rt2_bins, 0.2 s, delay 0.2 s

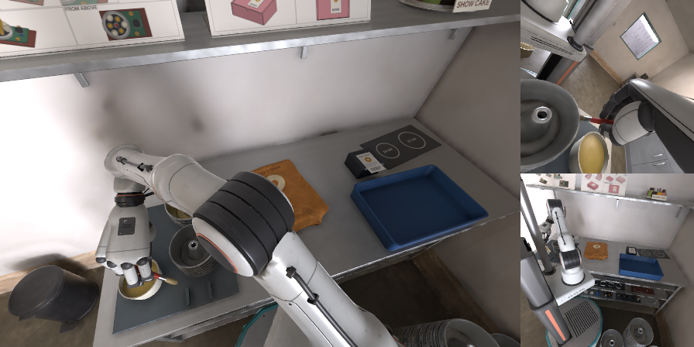R 26 546 1032, -28 1 -96, -76 -62 22, 6, tips 21 53 175, 33 82 177, 9 81 180, -14 61 80, -31 59 72. Base. Head 26 50. Camera 9 194 1645, 58 28 -77, 44 -90 0

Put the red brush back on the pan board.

0 128 109 110 104 95 150 254 128 128 128 128 128 128 128 128 128 128 128 128 128 128 128 128 128 128 128 128
